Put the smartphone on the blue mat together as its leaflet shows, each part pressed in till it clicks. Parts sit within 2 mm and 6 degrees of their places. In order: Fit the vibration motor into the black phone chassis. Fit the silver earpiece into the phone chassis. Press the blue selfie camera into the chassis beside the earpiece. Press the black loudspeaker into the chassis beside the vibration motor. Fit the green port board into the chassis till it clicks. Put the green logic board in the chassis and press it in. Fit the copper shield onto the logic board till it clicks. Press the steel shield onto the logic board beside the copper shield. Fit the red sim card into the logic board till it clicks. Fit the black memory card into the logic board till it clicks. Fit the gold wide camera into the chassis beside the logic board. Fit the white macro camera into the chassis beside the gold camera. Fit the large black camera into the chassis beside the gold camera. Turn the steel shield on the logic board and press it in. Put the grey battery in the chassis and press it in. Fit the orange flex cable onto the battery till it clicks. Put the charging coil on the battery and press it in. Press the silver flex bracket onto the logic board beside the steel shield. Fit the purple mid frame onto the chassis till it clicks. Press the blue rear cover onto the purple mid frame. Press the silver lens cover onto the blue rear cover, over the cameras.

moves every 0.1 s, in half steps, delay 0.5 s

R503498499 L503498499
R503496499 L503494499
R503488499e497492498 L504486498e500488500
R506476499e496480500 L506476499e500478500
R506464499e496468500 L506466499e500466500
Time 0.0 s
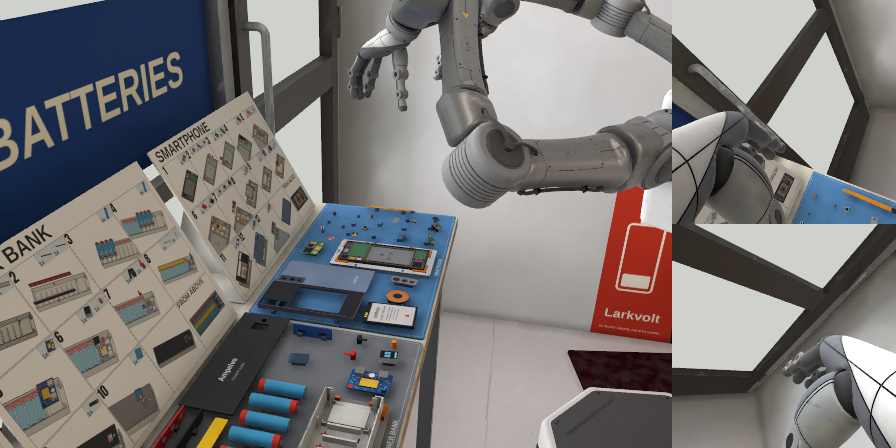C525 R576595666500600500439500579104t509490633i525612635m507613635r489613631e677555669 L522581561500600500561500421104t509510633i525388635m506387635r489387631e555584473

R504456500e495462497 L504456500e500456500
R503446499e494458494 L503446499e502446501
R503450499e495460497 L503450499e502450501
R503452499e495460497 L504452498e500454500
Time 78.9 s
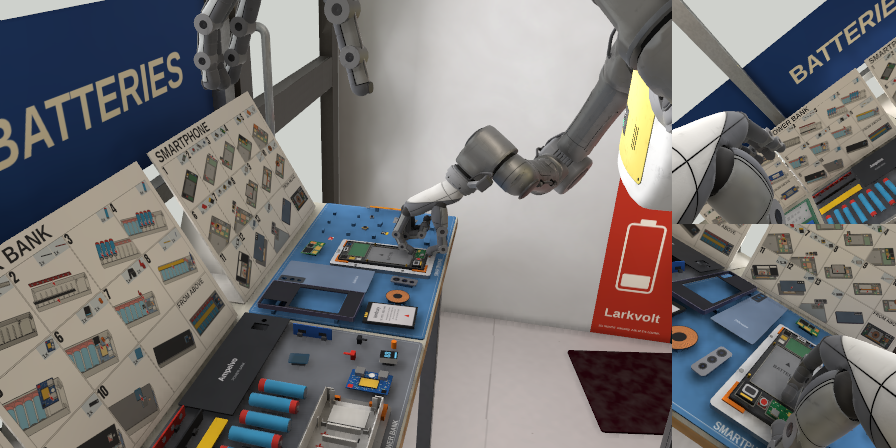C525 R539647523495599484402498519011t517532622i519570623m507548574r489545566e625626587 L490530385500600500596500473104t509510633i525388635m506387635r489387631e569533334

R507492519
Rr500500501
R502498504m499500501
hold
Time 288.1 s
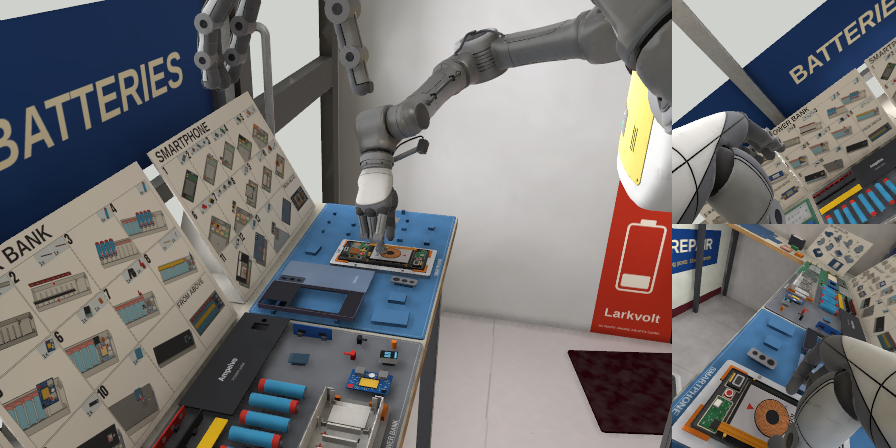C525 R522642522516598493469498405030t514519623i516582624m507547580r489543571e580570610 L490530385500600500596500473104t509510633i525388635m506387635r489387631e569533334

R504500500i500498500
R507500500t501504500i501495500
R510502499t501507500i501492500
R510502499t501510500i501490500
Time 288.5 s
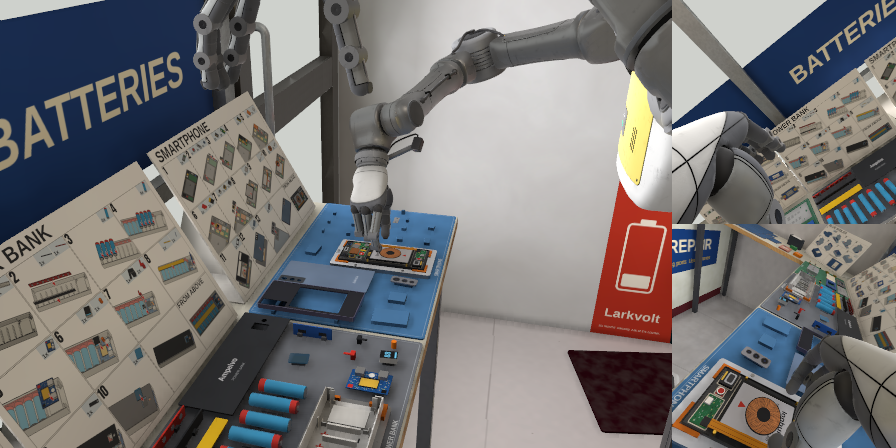C525 R520642523516598493469499405029t515520623i516582624m507547580r489543571e579570609 L490530385500600500596500473104t509510633i525388635m506387635r489387631e569533334

R513504499497500501500t501508499i501489500
R514504497t502509500i501495500
R513506499t501505500i501495500
R510506499t501504500i501496500
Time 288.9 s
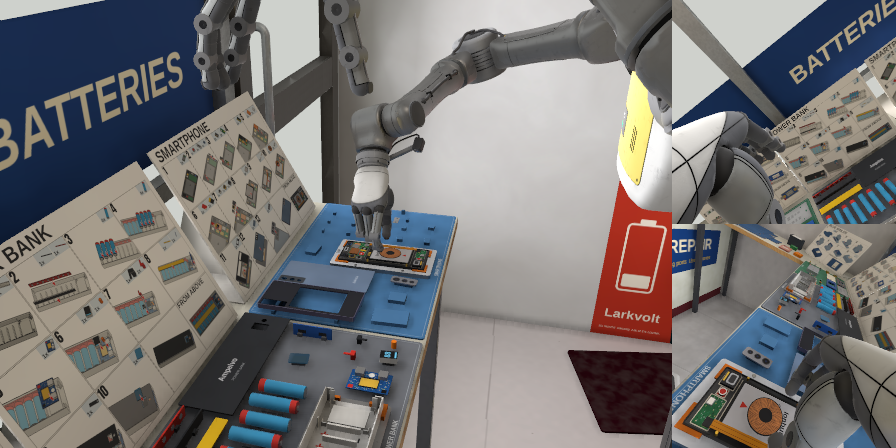C525 R521642523516598493469499405025t515522623i517579624m507547580r489543571e579570609 L490530385500600500596500473104t509510633i525388635m506387635r489387631e569533334

R509506501i500498499
R507504500t500504499i500497499m500500498r500500498
R504502500t500501500i500499500m500500501r501500500
R503502499t500502499i500497499m500500499r500500499
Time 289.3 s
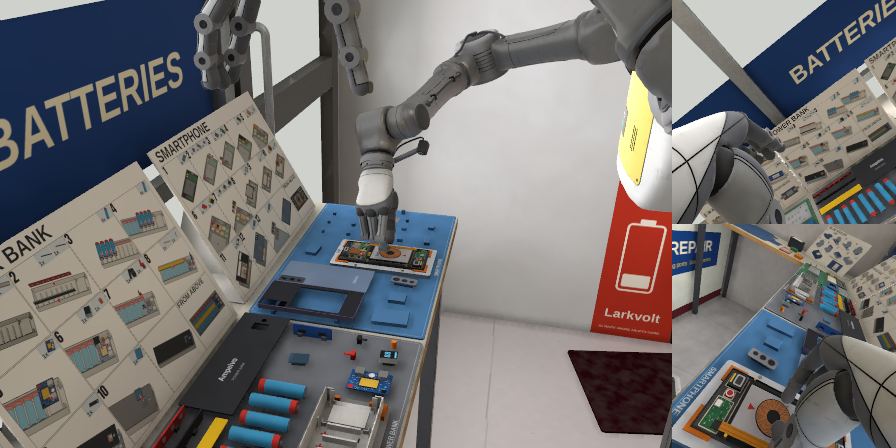C525 R523643522516598492469497405010t517532622i518569624m507547580r489543571e580571610 L490530385500600500596500473104t509510633i525388635m506387635r489387631e569533334

R502504501t500500501i500500501m500500501r500500501
hold
R503504502
R503506502499500502500e497500498
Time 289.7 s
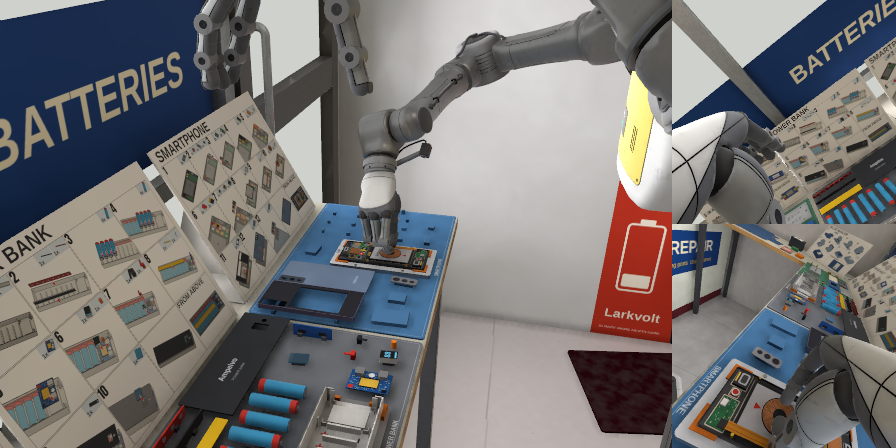C525 R524644522516598492469497405004t517536622i519565623m507547579r489544570e581572610 L490530385500600500596500473104t509510633i525388635m506387635r489387631e569533334

R502508501
R502510501
Rt500501500
Rt500501500i499500500
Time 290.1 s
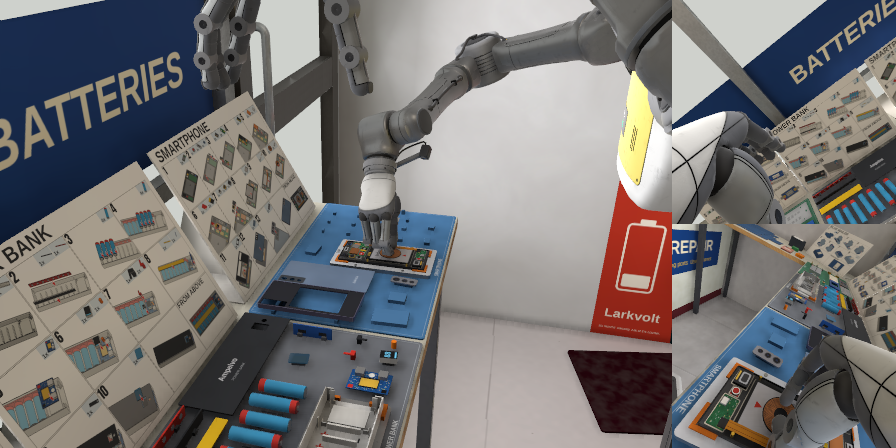C525 R524645522516598492469497405004t517536623i519565624m507547580r489543571e581572610 L490530385500600500596500473104t509510633i525388635m506387635r489387631e569533334

hold
hold
R503502502t500498500i499503500
R502494504t500498501i499504501
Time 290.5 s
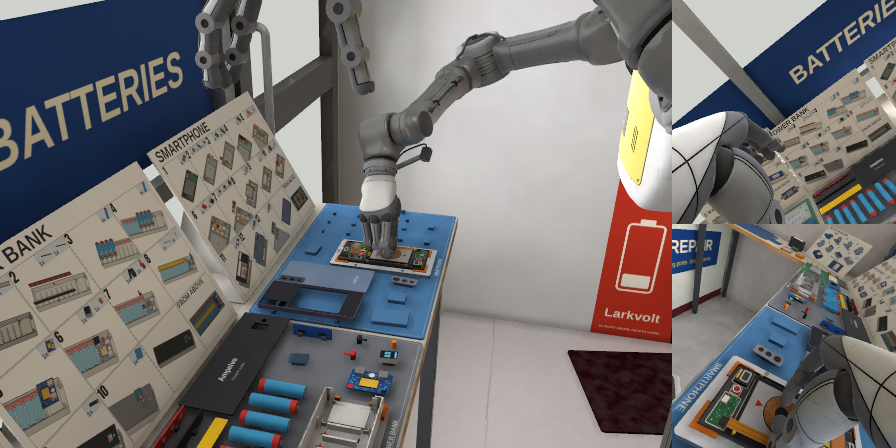C525 R524646522515598492469497405004t517536622i519565624m507547580r489544571e581572610 L490530385500600500596500473104t509510633i525388635m506387635r489387631e569533334

R502484511t499493501i499508501
R504476524t499491500i499509500
R507480548t499493500i499506500
R508488572501498498500
R507496593t500499500
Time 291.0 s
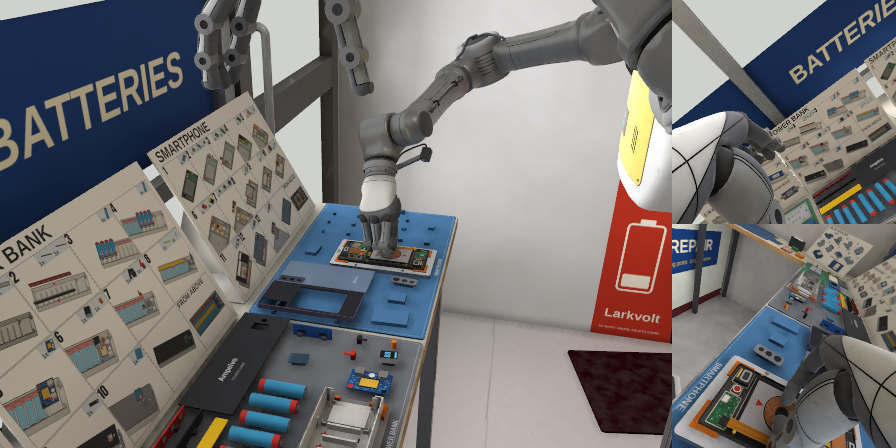C525 R524646522515598492469497405004t517536622i518566623m507547580r489544571e581572610 L490530385500600500596500473104t509510633i525388635m506387635r489387631e569533334

R508500603501498498500i500499500
R507498607501498498500e538478527
R508498605503496499500e531476522
R508498595
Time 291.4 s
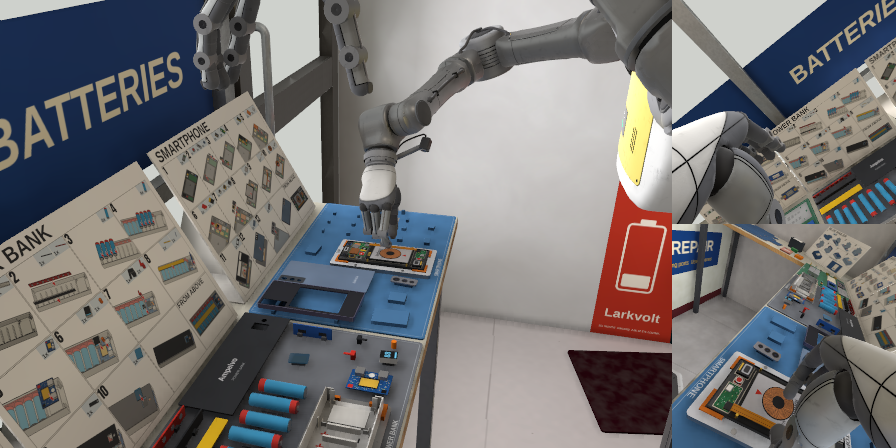C525 R525642529515598492470497405018t516527622i517575624m507547580r489544571e584569613 L490530385500600500596500473104t509510633i525388635m506387635r489387631e569533334

R508502584
R505506563501498498500
R505508541
R503506521
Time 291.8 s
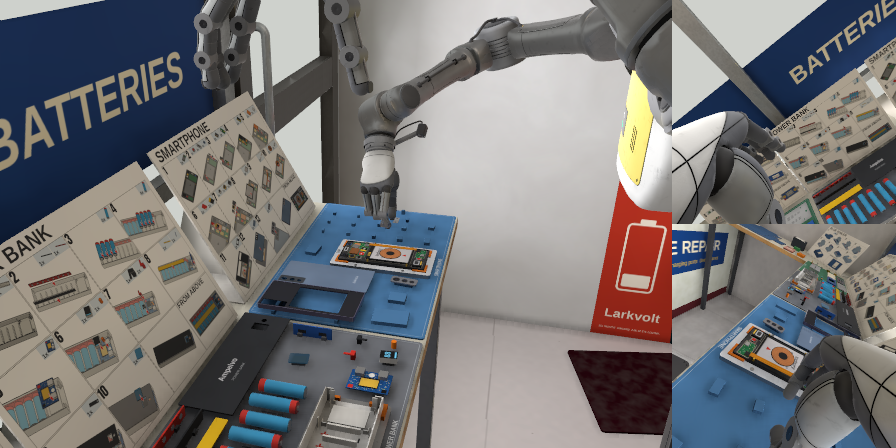C525 R526642551516598493471498404018t516527622i517574624m507547580r489544571e593565620 L490530385500600500596500473104t509510633i525388635m506387635r489387631e569533334

hold
hold
R502498501
R504500500
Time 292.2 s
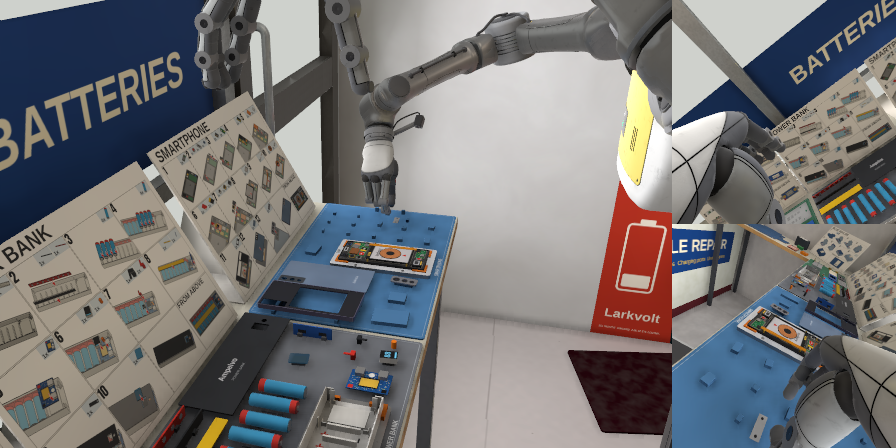C525 R527643566516598494473498404018t516527622i517574624m507547580r489544571e599563623 L490530385500600500596500473104t509510633i525388635m506387635r489387631e569533334

R511506498
R519512496
R522516495
R519518496502500501500
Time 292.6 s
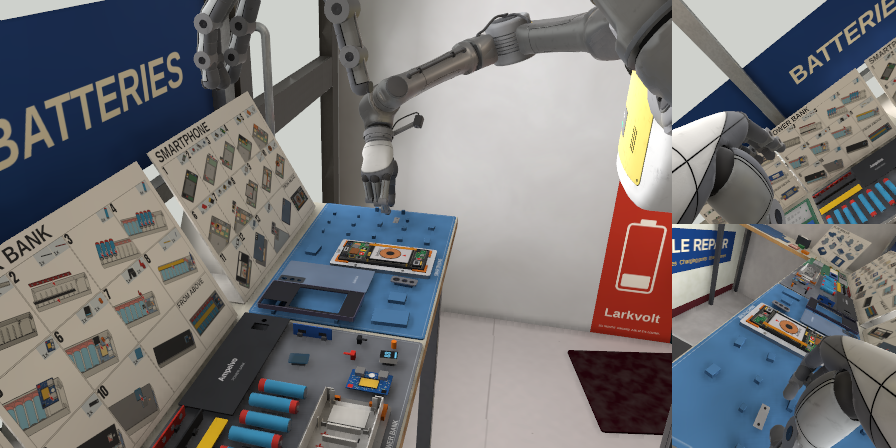C525 R527644568517598494473499404018t516527622i517574624m507547580r489544571e599563623 L490530385500600500596500473104t509510633i525388635m506387635r489387631e569533334

R514516497
R507512500
R503510499
R502508501
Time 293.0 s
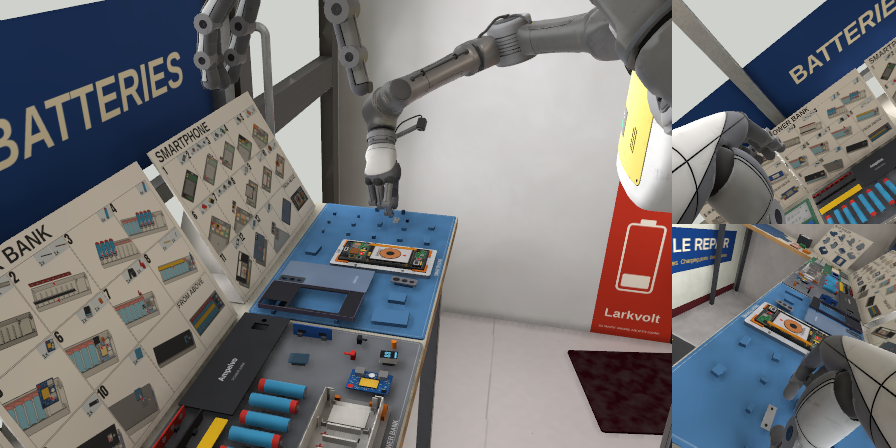C525 R529646567517598494473499404018t516527622i517574624m507547580r489544571e600564623 L490530385500600500596500473104t509510633i525388635m506387635r489387631e569533334

hold
hold
Rt500501501i500498500
Rt501504501i501495500
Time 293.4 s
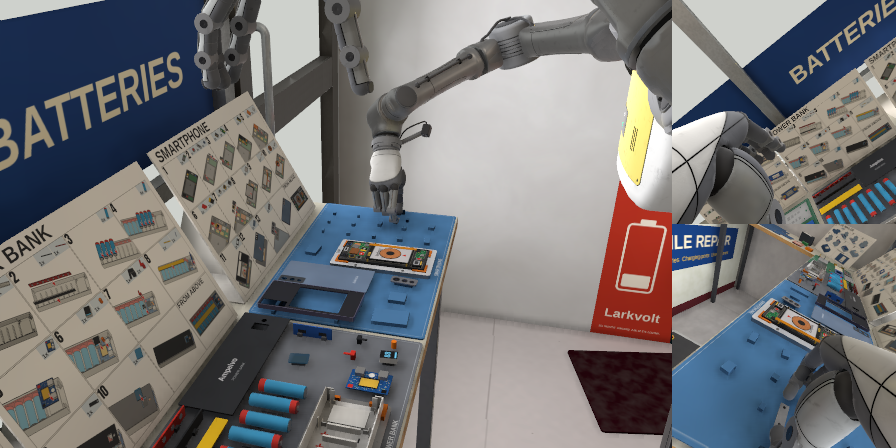C525 R531649567517598495473500404018t516527622i517574624m507547580r489544571e601566623 L490530385500600500596500473104t509510633i525388635m506387635r489387631e569533334

Rt501505500i501494500
Rt501506500
Rt500503499i500497499
R503500499t500504499i500497499m500500497r500500497
Rt500504499i500496499
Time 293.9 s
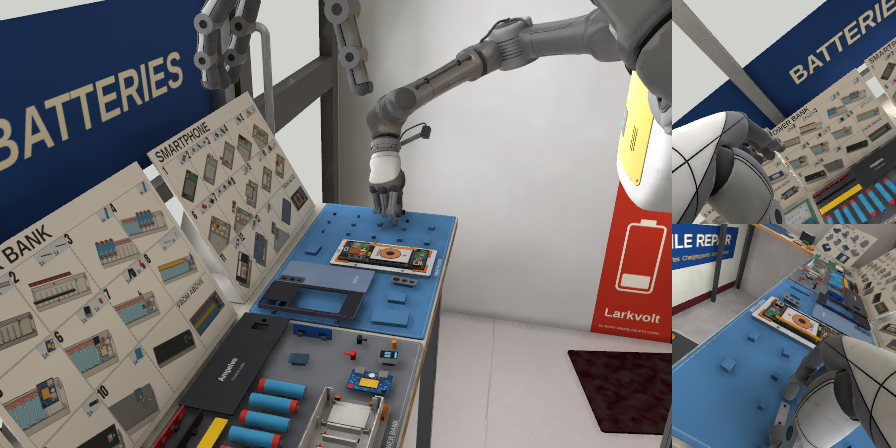C525 R531649567517598495473500404017t516527622i517573624m507547580r489544571e601566623 L490530385500600500596500473104t509510633i525388635m506387635r489387631e569533334

Rm500500496r500500497
Rm500500497r500501497
R502498501m500500497
R502496501
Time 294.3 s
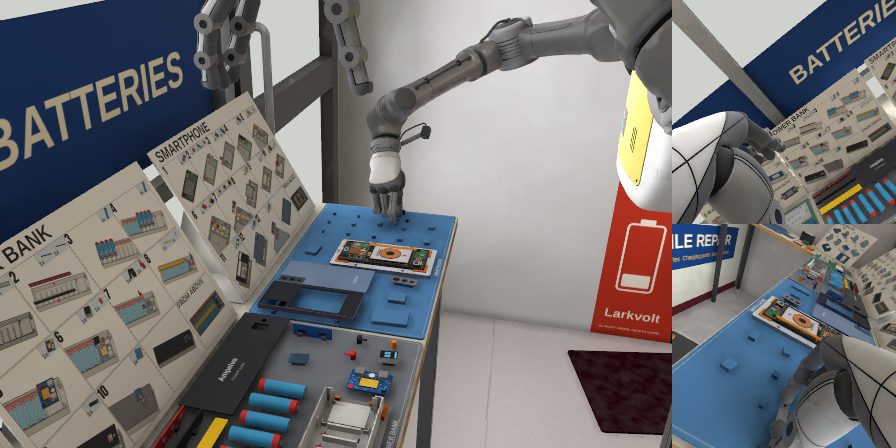C525 R531650567517598495473500404010t517532622i518568624m507547580r489544571e601566623 L490530385500600500596500473104t509510633i525388635m506387635r489387631e569533334

R502494501r500500499
R503490499
R503488499i500498499
R502486501m500500501r500500501
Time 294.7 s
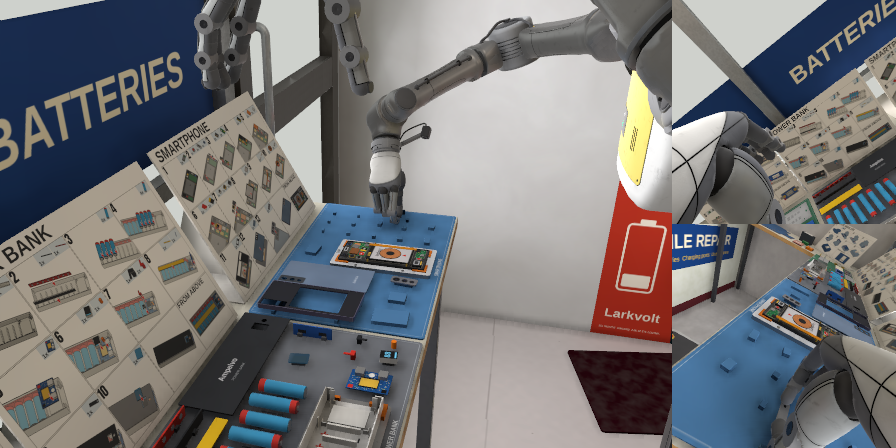C525 R531650567517598495473500404008t517533622i518567624m507547575r489544566e601566623 L490530385500600500596500473104t509510633i525388635m506387635r489387631e569533334

R502484501
R503484499t500502499m500500502r500500502
R503488499t500502500
hold
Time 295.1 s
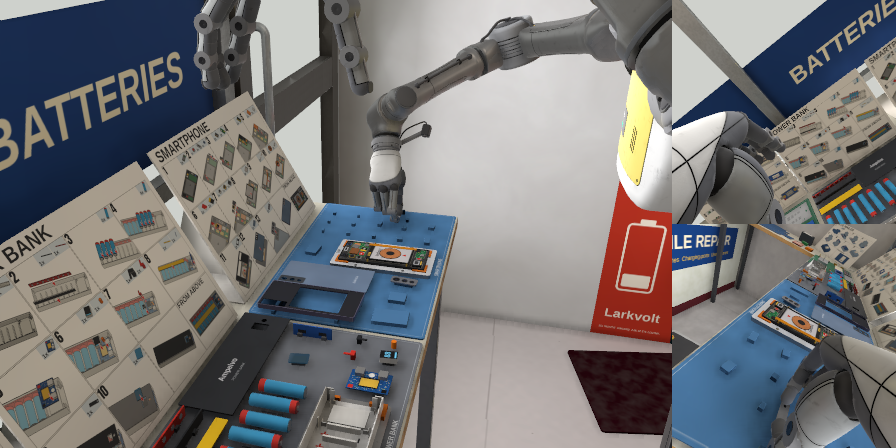C525 R531648567517598495473500404008t517533622i518567624m507547574r489544566e602565624 L490530385500600500596500473104t509510633i525388635m506387635r489387631e569533334

Ri500497499
Ri500498499
R501498498500502500500
R497492493500512500500e497490501
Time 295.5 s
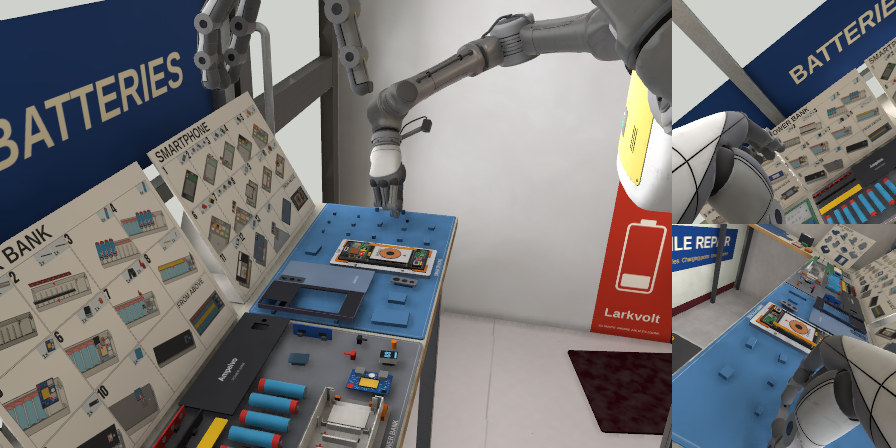C525 R531646567516599495473500404008t517533622i518568624m507547575r489544567e602564624 L490530385500600500596500473104t509510633i525388635m506387635r489387631e569533334

R493486486500522500500i500499499m500500501
R489488481500530500500r500499501
R487492475500534500500i500499500m500500502
R486496474500536500500t500501499
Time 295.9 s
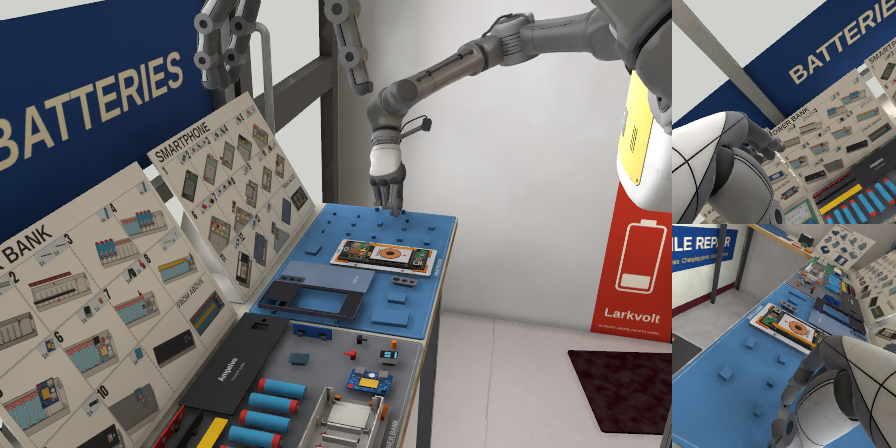C525 R531645567517598495472500404008t517533623i518568624m507547576r489544568e602563624 L490530385500600500596500473104t509510633i525388635m506387635r489387631e569533334

R486498474499536502500r500500501
R486498474499538502500
R488498474499538502500i500497499
R487498472501538503500t500502500m500500499
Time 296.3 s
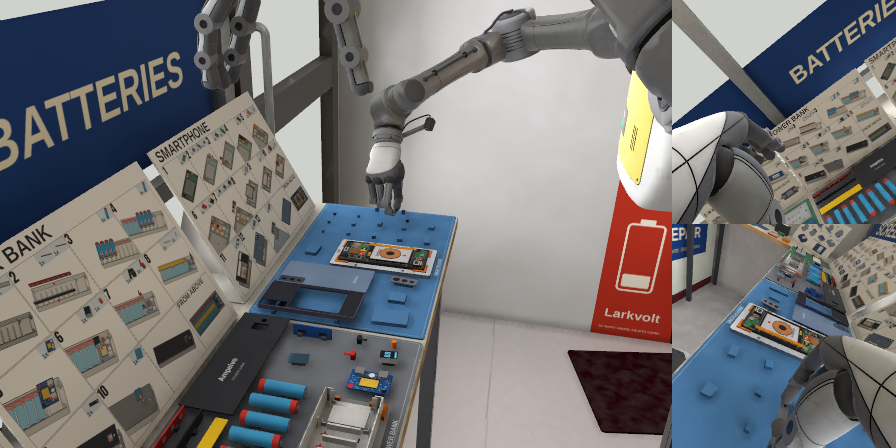C525 R529643563516598492457500410008t517533623i518568623m507547576r489544568e603561625 L490530385500600500596500473104t509510633i525388635m506387635r489387631e569533334

R487500472501536503500t500503500i501496499m500500498r500500498
R488500471499536502500r500501498
R487500472499538502500i500498499m500500498r500501498
R487500472501538503500
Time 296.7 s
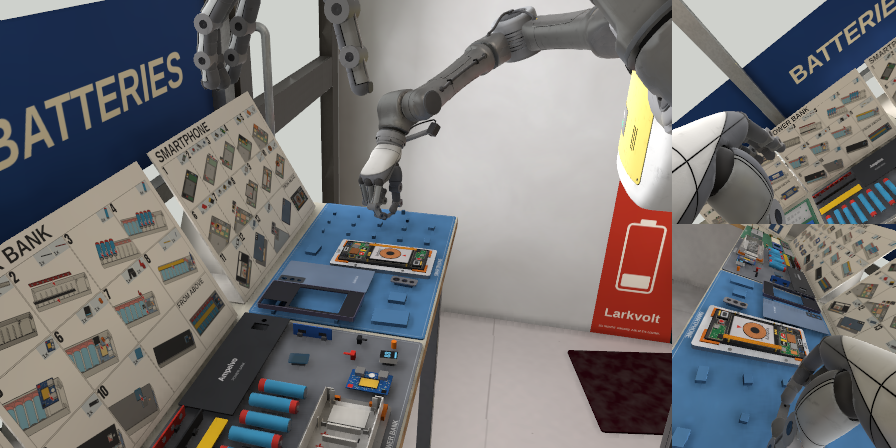C525 R525643557514598488432500427008t517533622i518568624m507547578r489544569e604562625 L490530385500600500596500473104t509510633i525388635m506387635r489387631e569533334

R487500472501538503500t500502499m500501500e503560481
R487500472499538502500i500499499m500500501r500499501
R486500474500538500500m500500502
R486500474502538501500
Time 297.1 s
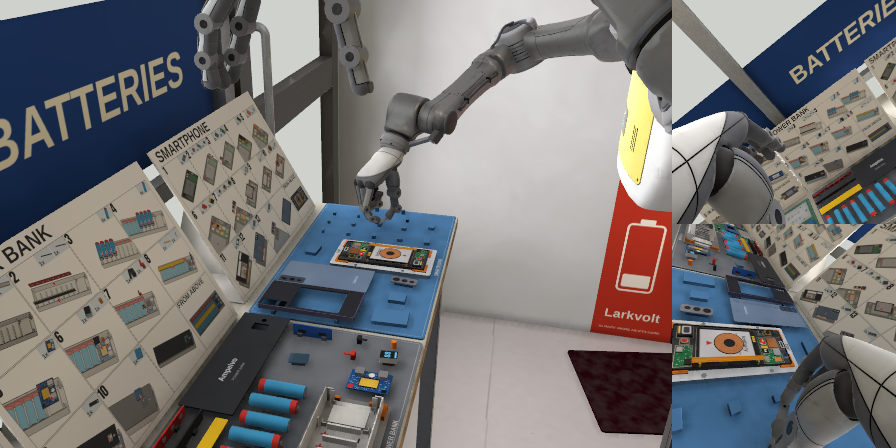C525 R522643552510598485417500445008t517533623i519567624m507547576r489544567e605567624 L490530385500600500596500473104t509510633i525388635m506387635r489387631e569533334

R486500474502536501500t500501500m500500502r500500501
R487500472502536501500t500502500
R487500472502538501500i500497499m499500500
R487500472501538503500t500502499m500500499
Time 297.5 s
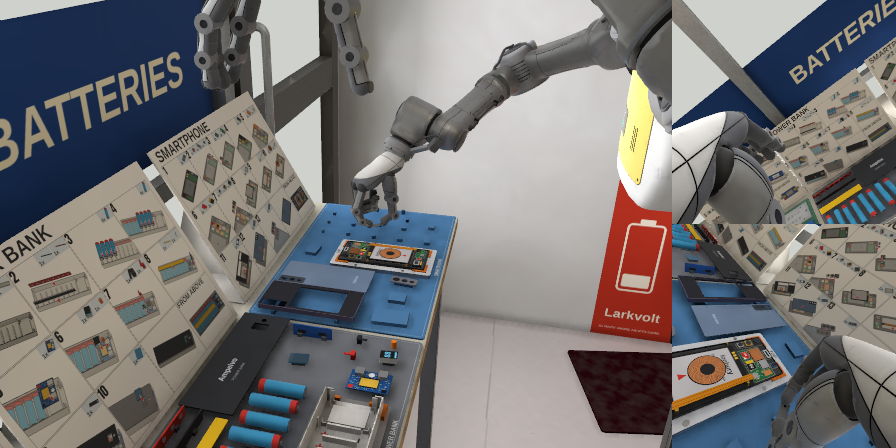C525 R518643545505598482404500473008t517534622i518568624m507547576r489544568e606582619 L490530385500600500596500473104t509510633i525388635m506387635r489387631e569533334

R487500472501538503500i500498499
R486504474502536501500t500501499i500498500
R486506477503532499500i500499500m500500501
R493508486501522498500t500502499i500498499
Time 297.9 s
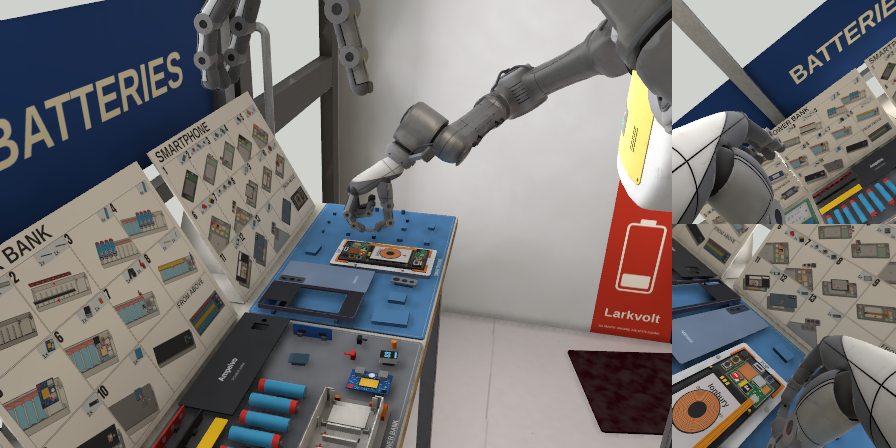C525 R515643540501598482400500496007t517534623i518568624m507547578r489544569e604591614 L490530385500600500596500473104t509510633i525388635m506387635r489387631e569533334

R499510494m500501500r500500499e490510486
R502510501t500502500m500500499e497502498
R503508502502500501500t500503499i500497499e498502499
Rm500500498r500500499
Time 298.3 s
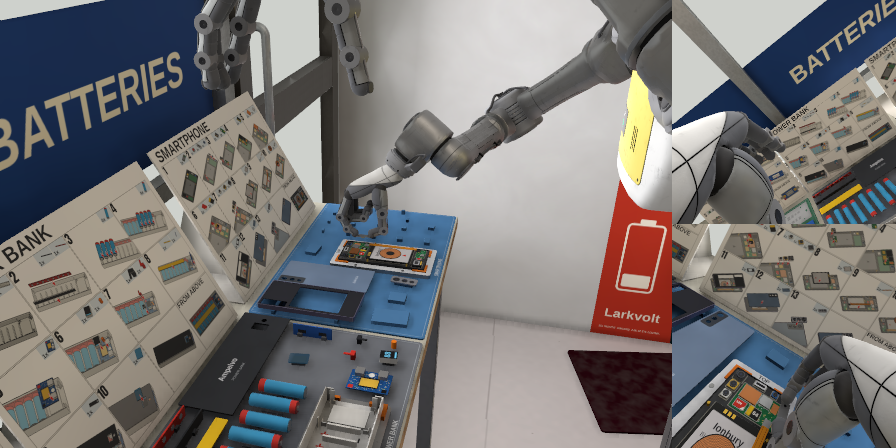C525 R511643534495598483403499523008t517534622i518568624m507547577r489544569e600602604 L490530385500600500596500473104t509510633i525388635m506387635r489387631e569533334

Rt500503499
Rt500501500i500499500m499500500
Rt499496500i499503500m500500502r500500503
Rt499493500i499506500r500500504
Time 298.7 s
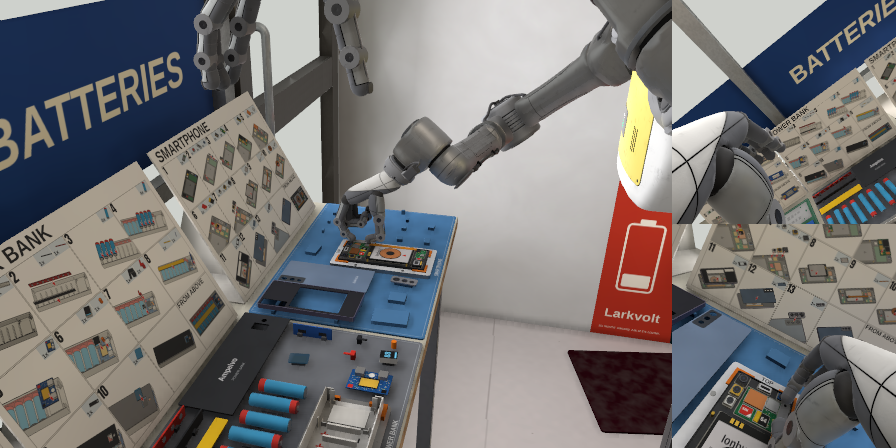C525 R510646533495598483404500529008t517534622i518568623m507547576r489544568e597605600 L490530385500600500596500473104t509510633i525388635m506387635r489387631e569533334

Rt499493500i499507500m500500502
Rm500500502
Rm500500503
Rt500498500
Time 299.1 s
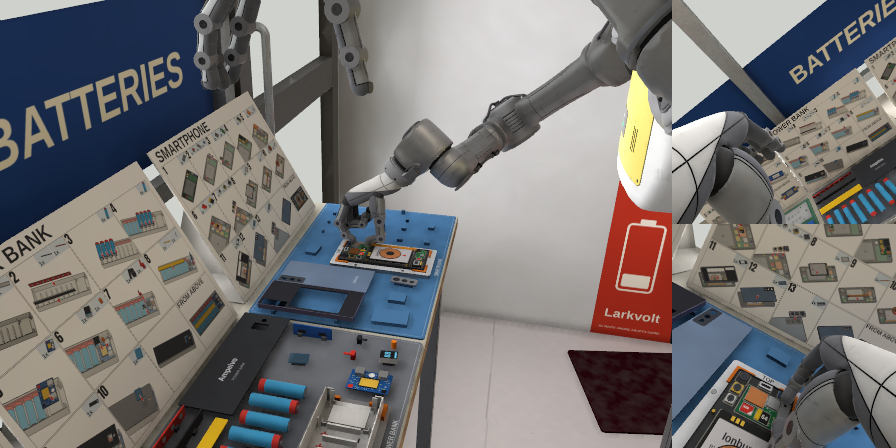C525 R510646533495599484404500529008t517534622i518568624m507547575r489544567e598606600 L490530385500600500596500473104t509510633i525388635m506387635r489387631e569533334

hold
R502498501
R502494501t500499501
R502490501
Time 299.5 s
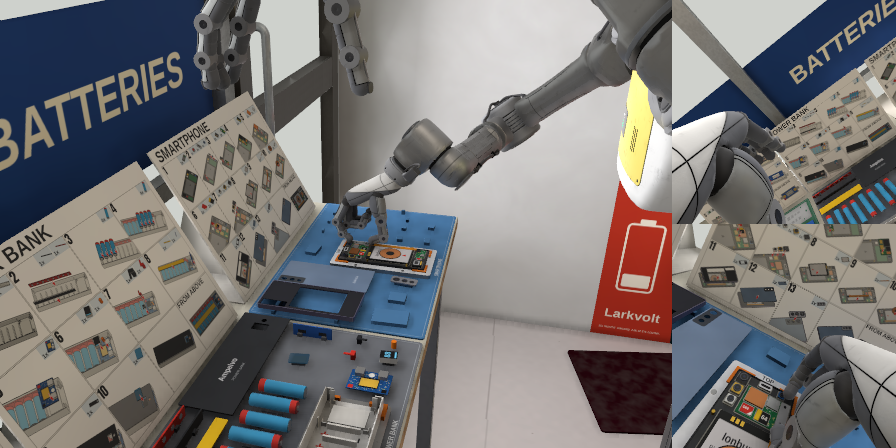C525 R510646533495599484404500529018t516527622i517575624m507547580r489544571e597606600 L490530385500600500596500473104t509510633i525388635m506387635r489387631e569533334

R503486502t500501500
R505482510
R509482520
R509486523
R507492519
hold
